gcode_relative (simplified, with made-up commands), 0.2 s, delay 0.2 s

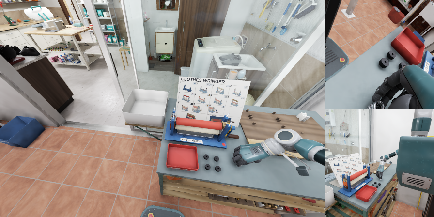R 385 -355 32, 0 1 -100, -21 98 0, 14, tips 15 31 124, 21 60 126, 4 61 125, -13 53 121, -28 56 109. Base. Camera 132 5 637, 69 10 -72, 14 -99 0

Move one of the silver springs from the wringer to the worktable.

G91 G1 X0.1 Y-0.1 Z-0.3 A0.0 B0.0 C0.0 S13.4
M100 (thumb) -0.3 -8.3 1.2
M100 (index) 1.1 5.7 1.9
M100 (middle) -0.2 3.4 0.9
M100 (little) -0.1 1.0 0.0
